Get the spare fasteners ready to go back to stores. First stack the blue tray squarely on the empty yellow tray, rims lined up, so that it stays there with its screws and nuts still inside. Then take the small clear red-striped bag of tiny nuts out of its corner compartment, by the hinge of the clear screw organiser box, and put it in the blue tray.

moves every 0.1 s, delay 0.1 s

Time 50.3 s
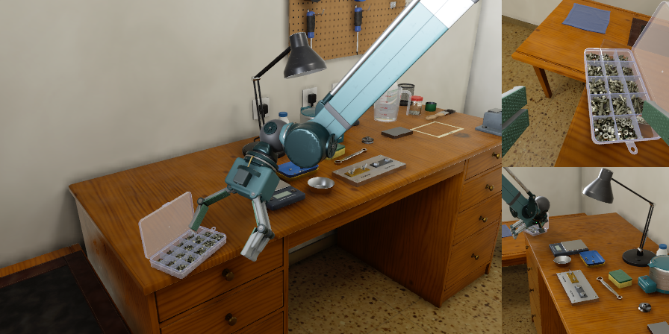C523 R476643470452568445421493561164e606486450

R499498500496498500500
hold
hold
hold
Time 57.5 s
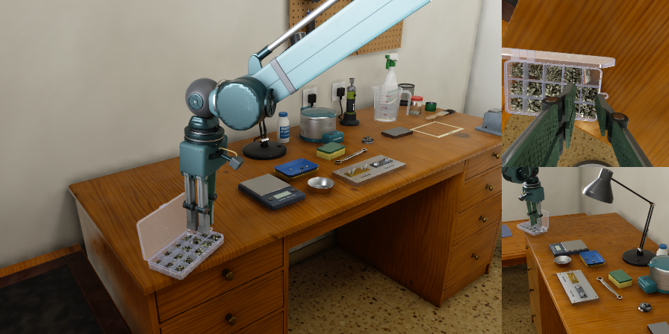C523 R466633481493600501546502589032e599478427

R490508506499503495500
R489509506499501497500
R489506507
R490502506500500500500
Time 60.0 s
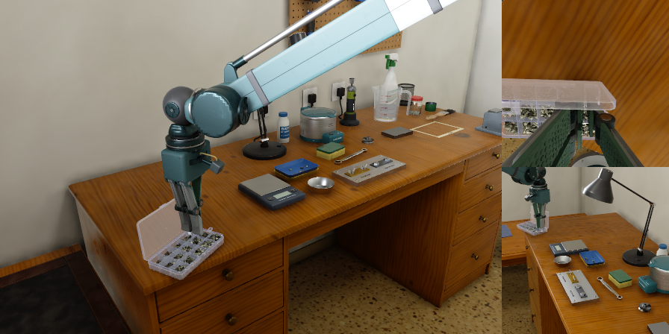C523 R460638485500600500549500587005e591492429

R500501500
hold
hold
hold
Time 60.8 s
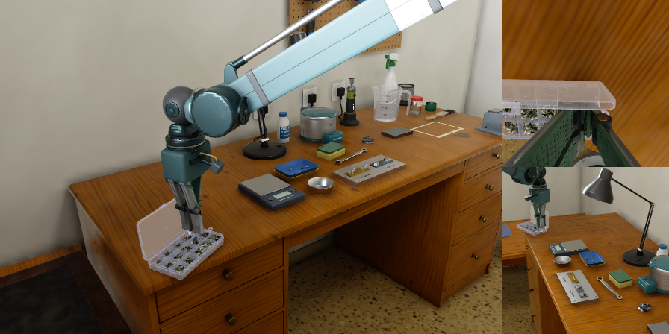C523 R459638485500600500550500587000e591492429

R500500500
R500499500
R500498500
R500497500
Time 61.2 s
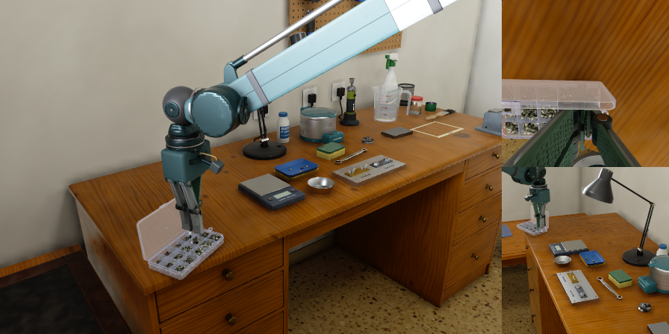C523 R459638485500600500550500587000e591492429

R500496500
R500496500
R500497500
hold
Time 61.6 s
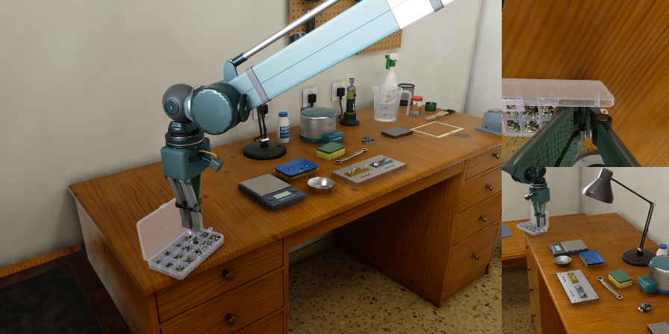C523 R460636485500600500550500587000e591492429

hold
R500500500500500500532
hold
hold
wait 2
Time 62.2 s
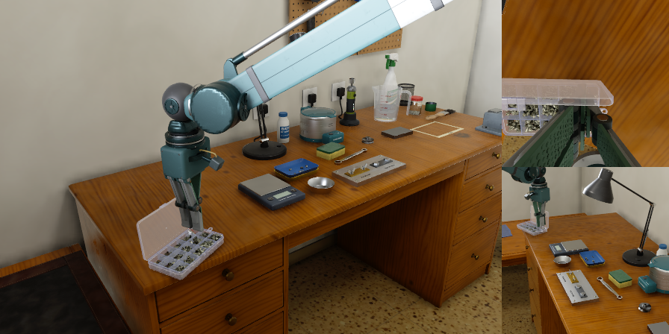C523 R459636485500600500550500587000e591491429

hold
hold
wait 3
R500501500500500500490
R501503500500500500479
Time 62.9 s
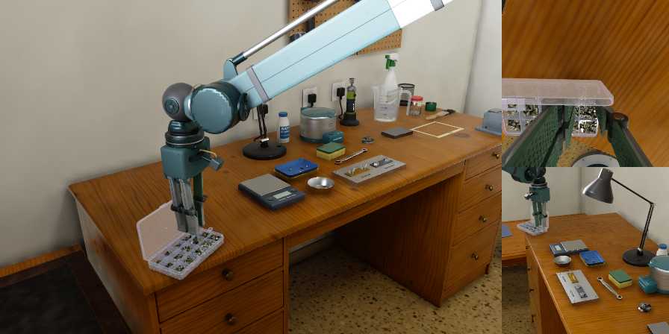C523 R459636485500600500550500587032e591491429

R501504500
R500504500500500500476
R500503500
R500503500
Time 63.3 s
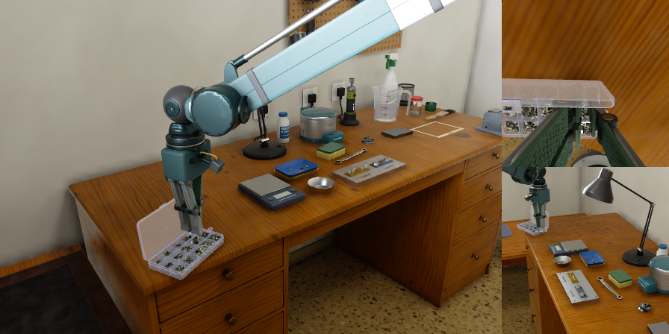C523 R460637485500600500550500587006e591492429

hold
R500502500
hold
R500501500
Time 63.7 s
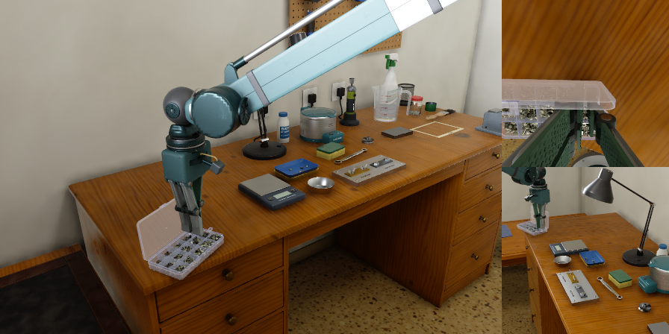C523 R460638485500600500550500587006e591492429

hold
hold
R500501501
R499502501500500500494
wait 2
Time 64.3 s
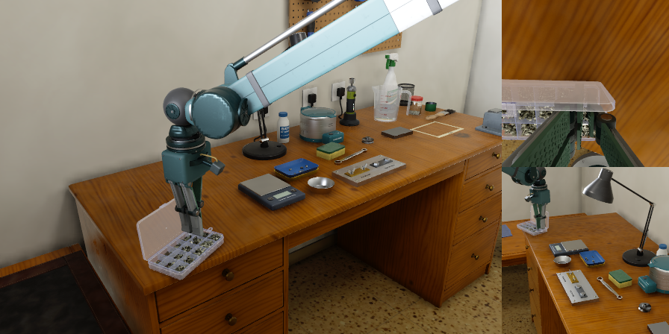C523 R460639485500600500550500587006e591493430

hold
hold
hold
R500501500499500500508
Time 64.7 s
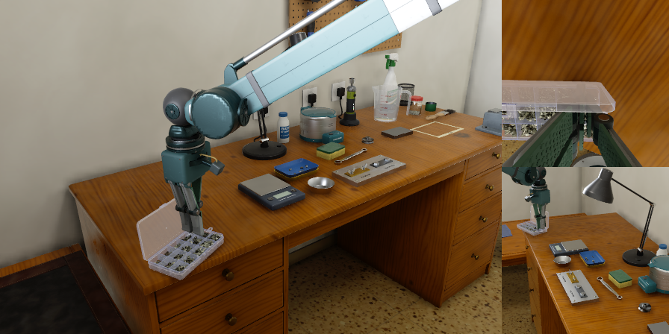C523 R460639485500600500550499587000e591493430

hold
hold
hold
R500502500500500500490
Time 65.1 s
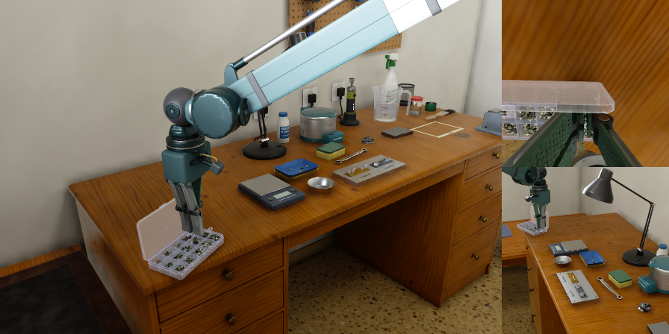C523 R460639485500600500550500587001e591493430

hold
hold
hold
hold
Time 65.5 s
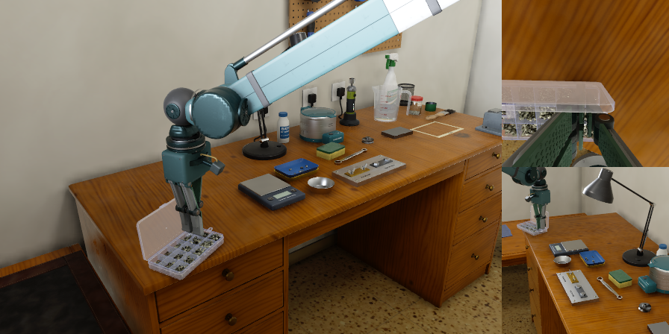C523 R460639485500600500550500587001e591493430

hold
hold
hold
hold
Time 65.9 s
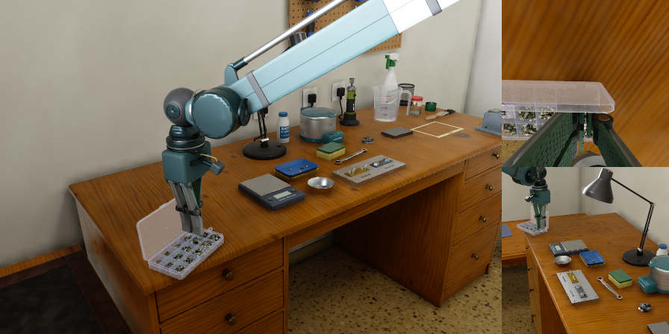C523 R460639485500600500550500587000e591493430

hold
hold
hold
hold
hold
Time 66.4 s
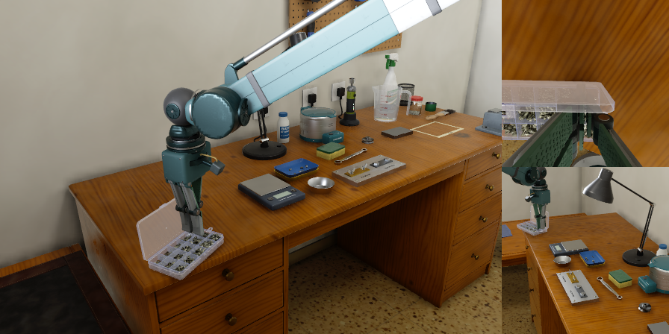C523 R460639485500600500550500587000e591493430

hold
hold
hold
hold
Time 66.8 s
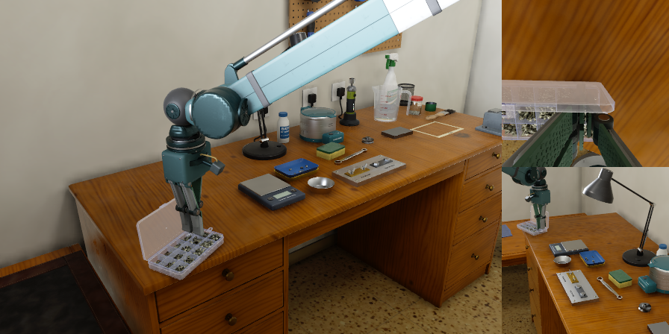C523 R460639485500600500550500587000e591493430

hold
R500498499
R501495499
R501494499
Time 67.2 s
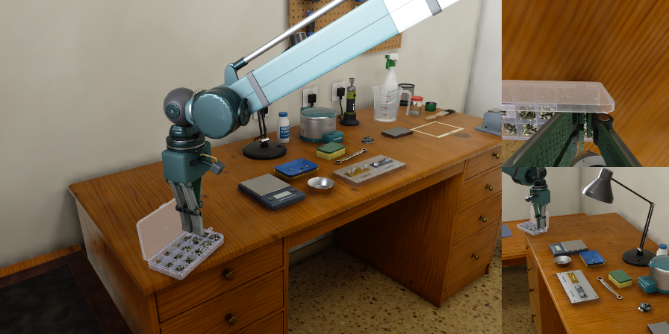C523 R460638485500600500550500587000e591493430

R500495500
R500492500
R501490500
R501493499
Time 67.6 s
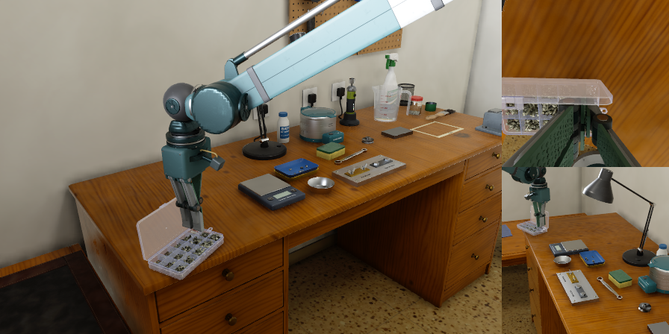C523 R460635485500600500550500587000e592491429

hold
R500500500
R500500500500500500520
R507496497
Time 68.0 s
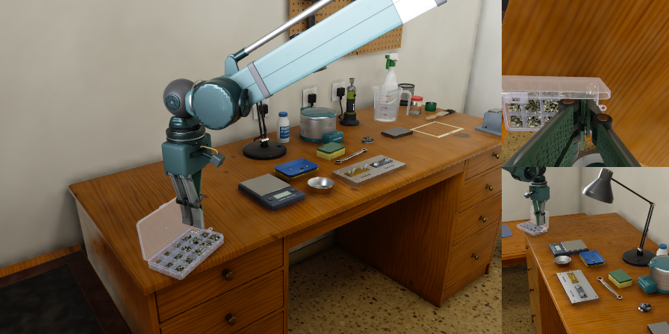C523 R460634485500600500550500587000e592490429

R517492494500499500540
R520491493500495503540
R516496494500490506540
R511500496500486507540
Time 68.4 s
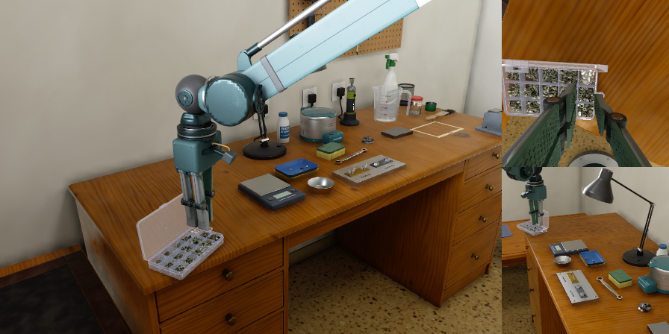C523 R467631482497600500545502589039e596482428

R507503498500484508540
R505503498499484508540
R506503498499484508540
R505503498500484509540
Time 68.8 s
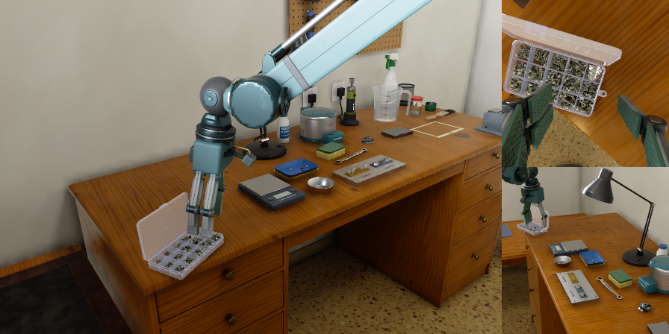C523 R470632481484599498522506597107e602474428

R505503497500484509540
R505503497500484509528
R505503498499484509500
R506503498499484508500
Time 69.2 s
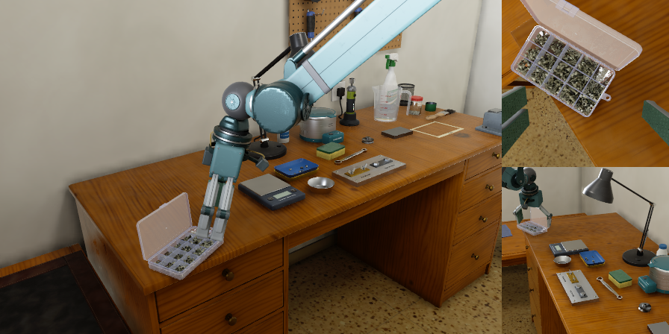C523 R472633480471596493496507600164e606469430

R505503498499484508500
R505503497500484509500
R505503499500484509500
R505503498499484509500
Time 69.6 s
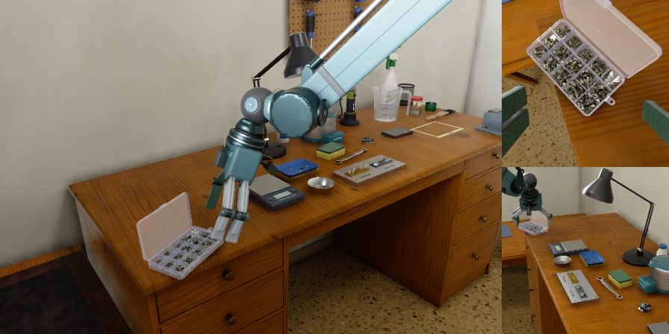C523 R474635479462591484470504595164e609468433

R505503497499484509500
R505503497499484508500
R505503498499484508500
R505503498499484509500
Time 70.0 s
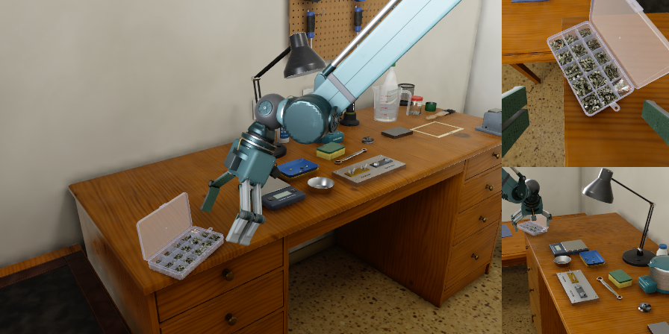C523 R477636478455585474448499585164e611469438

R506503497499484509500
R506503497499484508500
R505504497500485508500
R504505498500487507500
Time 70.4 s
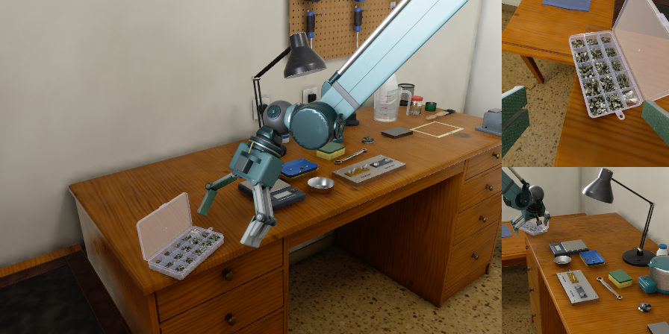C523 R479637476452579462429491570164e611473443

R503505498499490505500
R500508497499493503500
R497512496
R495514496
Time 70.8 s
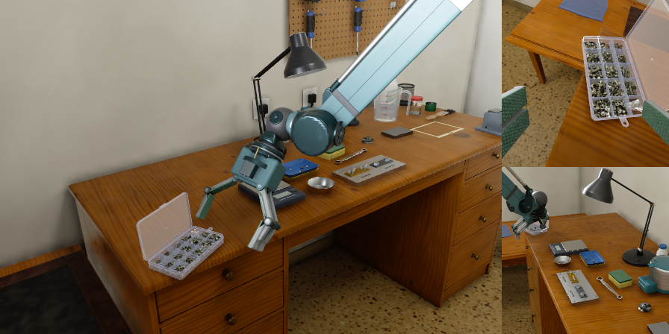C523 R480641475452575455421485560164e610477447

R496513496500500500500
R497510497
hold
hold
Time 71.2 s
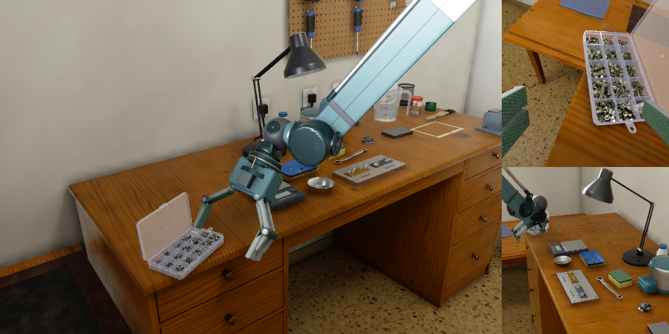C523 R478646474452575455421485560164e607482448

hold
hold
R499501500
R498503499
R498504499
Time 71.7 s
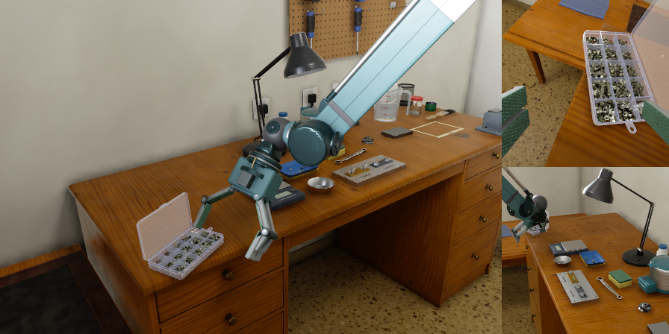C523 R478646474452575455421485560164e607482448

R499503499
R500502499
R500501499
R499500499
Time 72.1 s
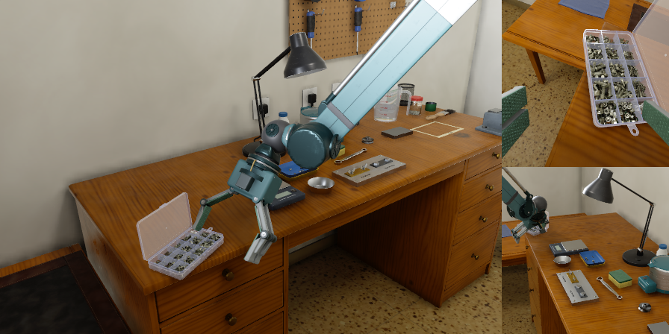C523 R478647473452575455421485560164e606483448

R499500498
R499500498
R498500497
hold
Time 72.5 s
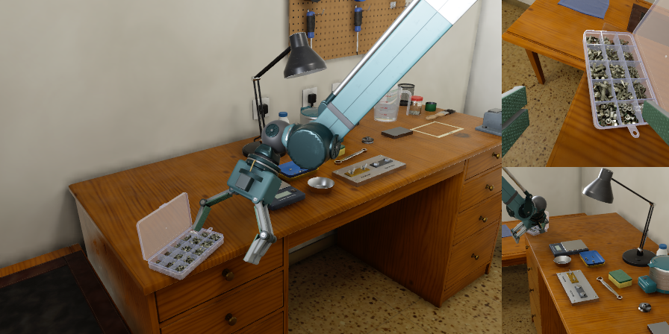C523 R477647472452575455421485560164e606483447

R499500498
R499500498
R498499497
R498499498
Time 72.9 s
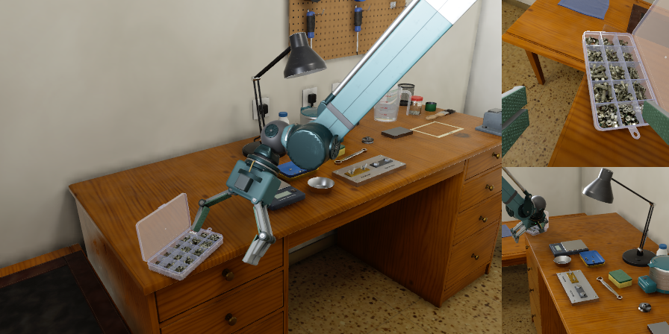C523 R477647472452575455421485560164e606482447

R499499498
R499499498
R498498497
R498498497
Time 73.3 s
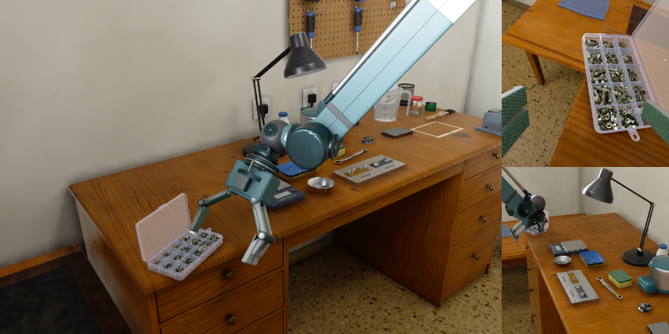C523 R476646471452575456421485560164e606482446

R498499496
R498499497
R498500497
hold
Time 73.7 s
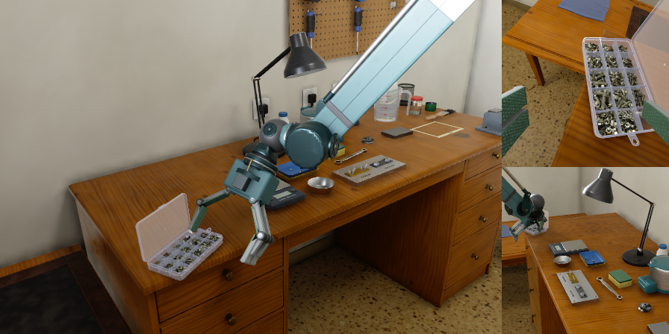C523 R475645469452575456421485560164e606481445

R500500501498499500500
R500498503493497500500
R500496505489495499500
R500494506487493500500
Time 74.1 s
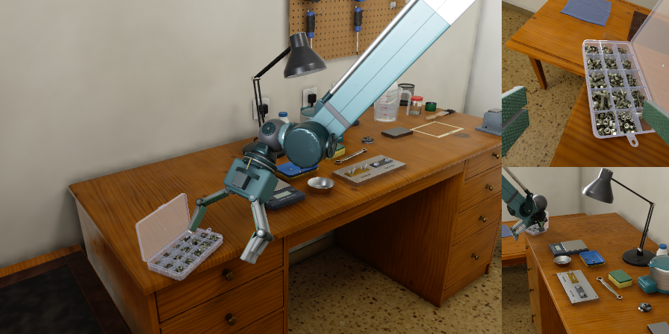C523 R475644470453572450420488559164e606483447

R499494506487493500500
R500496504491496500500
hold
hold
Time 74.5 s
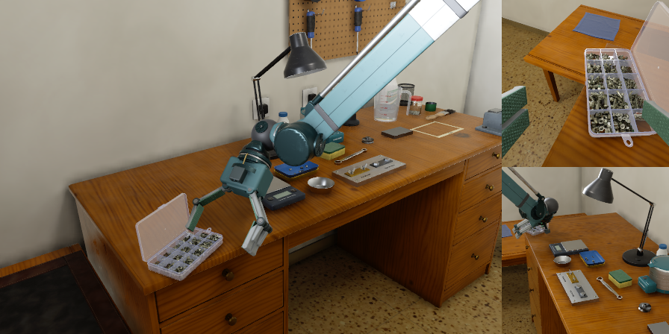C523 R475642472457565437416497554164e604492453

hold
R499500500500499500500
R498500499500498500500
R498500498
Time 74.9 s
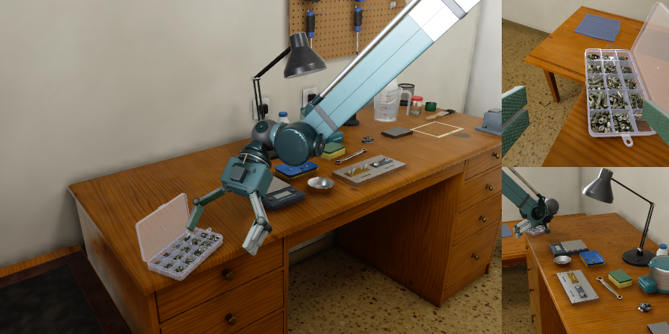C523 R475642472458565436415497553164e604493454

R498499498
R498499497
R499500497
R499500497
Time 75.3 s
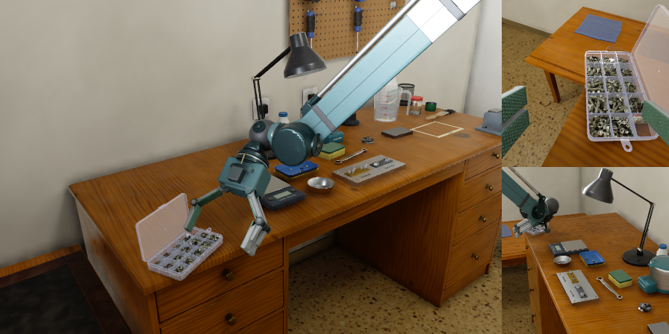C523 R474642471458565436415497552164e603493453

R499500498
R500501500
R502501503
R503501504
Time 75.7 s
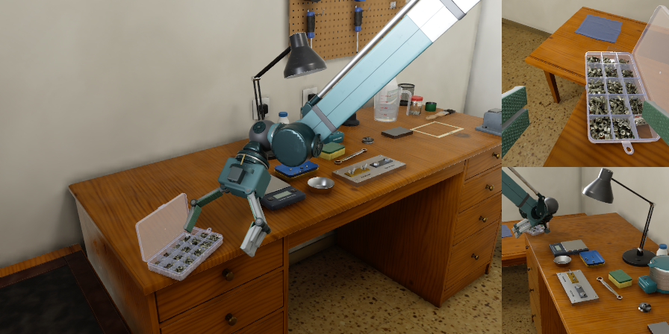C523 R474642470458565436415497552164e603493453

R503501504
R502501503
hold
hold
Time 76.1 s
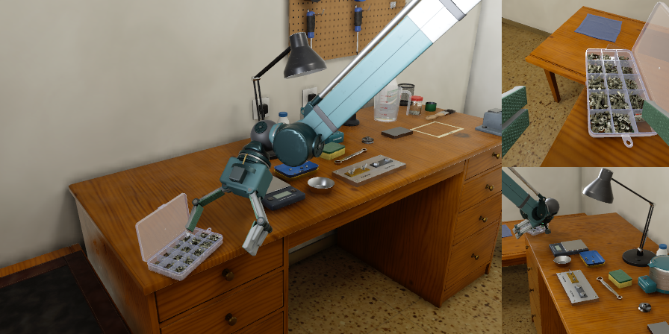C523 R475642472458564436415497552164e604493454

hold
R499500499
R498499497
R498499496
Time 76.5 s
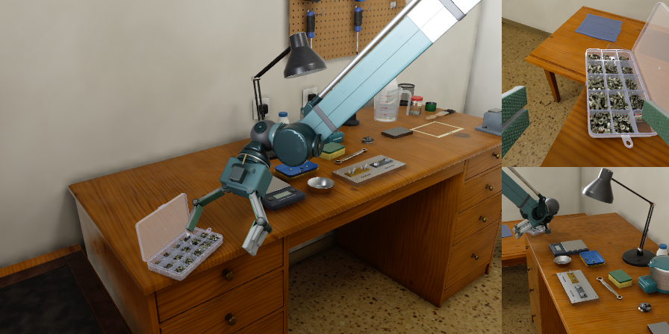C523 R475642471458564436415497552164e604493454

R498499496
R498499497
R498500497
hold
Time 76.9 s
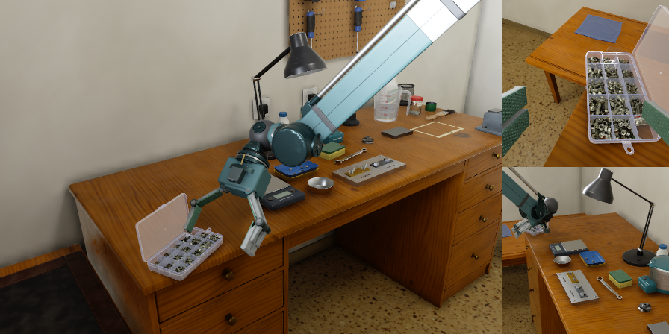C523 R474642470458565436415497552164e603493453

R499500498
hold
hold
R501501502
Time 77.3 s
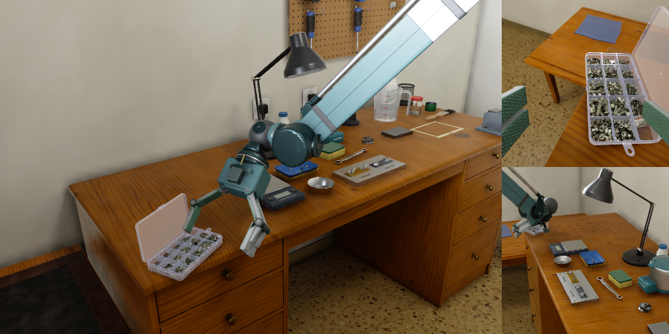C523 R474642469458565436415496552164e603492452

R503501504
R504501505
R503501505
R502501503
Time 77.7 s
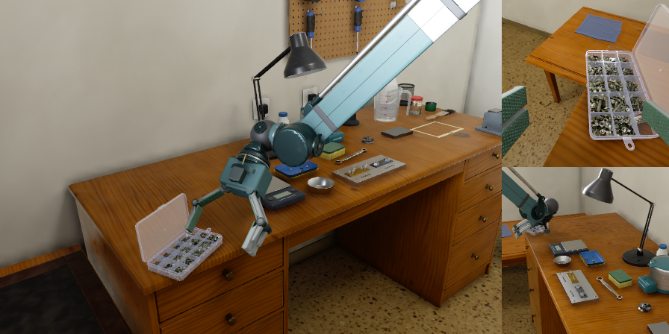C523 R475642471458564436415497552164e604493453

R501500501
hold
hold
R505490502
R510481505500501500460
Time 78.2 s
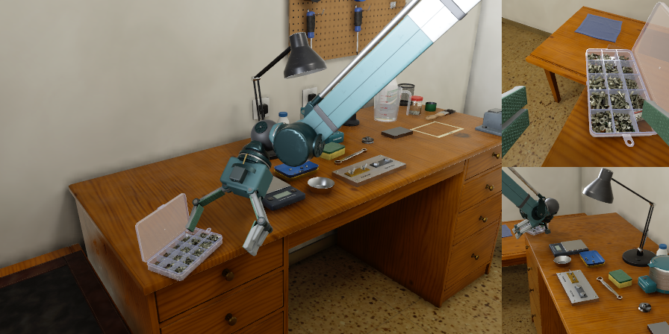C523 R475642472458564436415497552164e604493454

R510479506500505497460
R505485505501509494460
R499491504502512492500
R496497503502514491460
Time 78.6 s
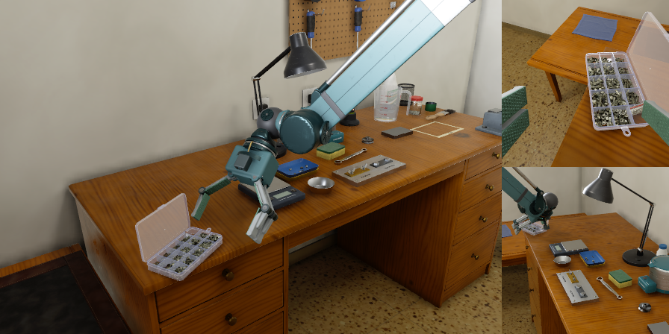C523 R479635474457567439419500558161e608484452

R494500502503515490460
R494500503503515490460
R494500503503515490460
R495500503503515490460
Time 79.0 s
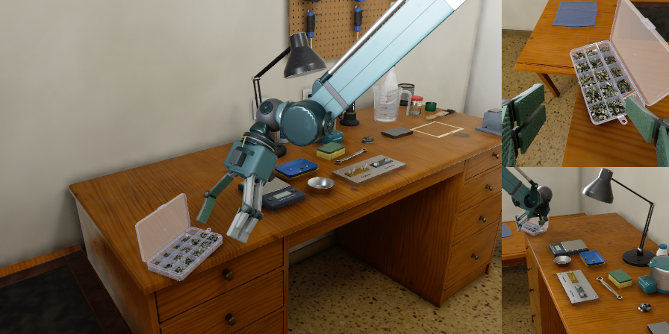C523 R476634475455575451434509575123e610478447

R495499502503515491460
R495500503503516491460
R495499502503515490464
R495500502503515490500
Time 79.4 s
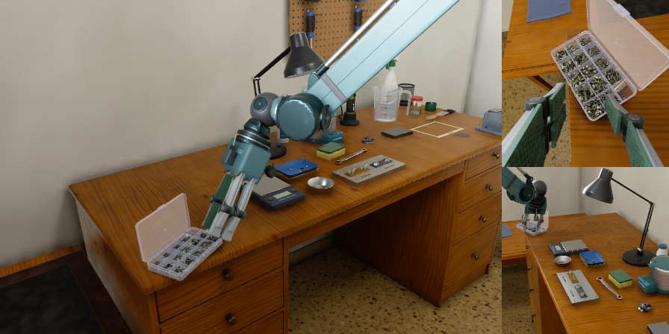C523 R474634477457583464455515588055e610473441

R495500503503515490500
R495500502503515490500
R495500502503515490500
R496500502503515491500
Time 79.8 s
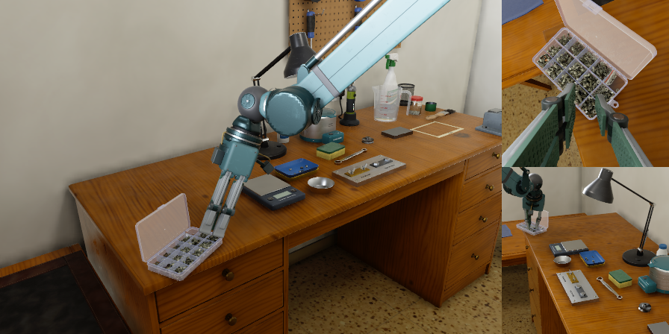C523 R472634478464590476479517596032e608471436

R495500502503515491500
R495500503503515490500
R495500503503515490500
R495500502503515490500
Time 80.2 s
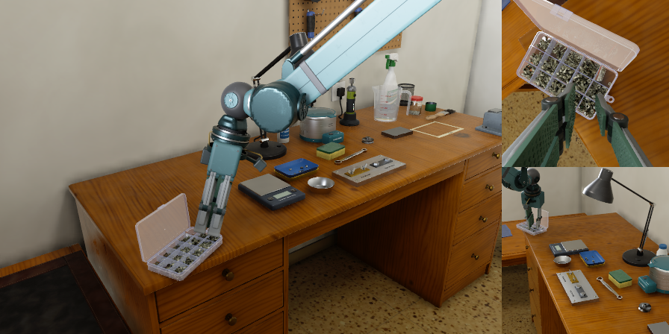C523 R470634479474596487504514599032e605472432

R495500502503515490500
R495500503503515491500
R495500502502514491500
R494500503502514491500
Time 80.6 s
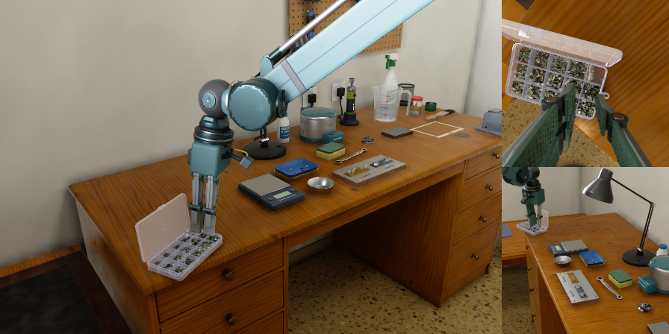C523 R468633480486599495528508596032e601476429

R494501503502513492500
R494502502502510493500
R490506503501506496500
R486507505501502498500
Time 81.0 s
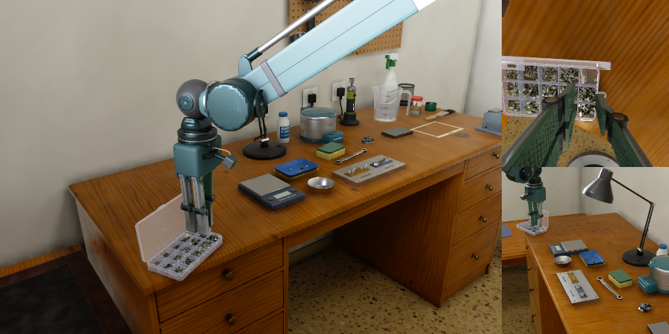C523 R465634481499600499546501589032e595484428

R486506506
R489503505
R494501503
R498500501
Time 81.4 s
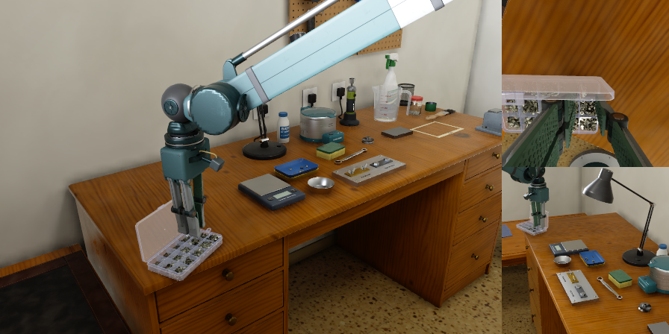C523 R460636483501600500548500588032e591492429

hold
hold
R499502500
R499504501500500501496
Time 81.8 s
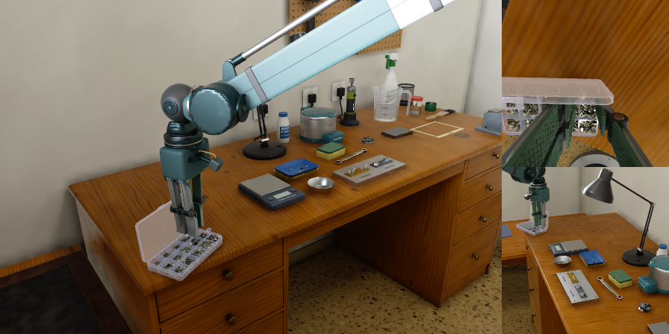C523 R459636483501600500548500588032e591492429

R499505501
R500504500500500500500
hold
R500501500
